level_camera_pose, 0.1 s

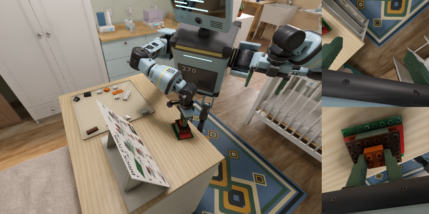R 137 665 614, 0 100 1, -26 -1 97, 31. L 441 397 573, 0 100 0, 89 0 -45, 110. Base. Camera 1583, 1 67 74, 100 -2 0
R534666403500600501474499597031 L610599393500600500589500455110 B500500500

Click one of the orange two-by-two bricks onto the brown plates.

R534667403500600501474499597000
